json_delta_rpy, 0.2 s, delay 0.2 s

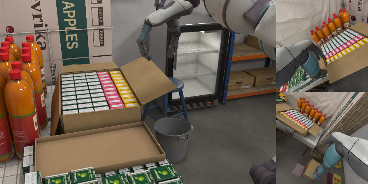R 452 -559 427, 0 0 -100, 100 0 0, 119, tips 21 -14 152, 30 130 154, 6 130 155. L 700 -44 366, 4 0 -100, -100 1 -4, 51, tips 21 -22 153, 34 -94 154, 9 -94 155. Base. Camera 992 775 622, -24 -88 -41, -96 26 0

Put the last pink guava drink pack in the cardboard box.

{"done": true}
